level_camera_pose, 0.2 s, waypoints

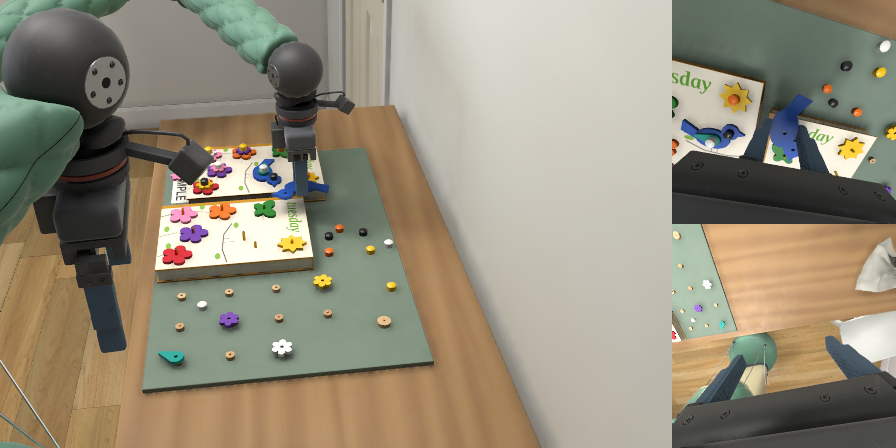R -200 433 536, 0 100 0, 18 0 -98, 110. L -71 698 1159, 0 100 0, 14 0 -99, 35. Camera 775, -1 56 83, 100 1 0
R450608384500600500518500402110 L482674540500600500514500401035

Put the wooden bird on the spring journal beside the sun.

L480674537500600500531500405025
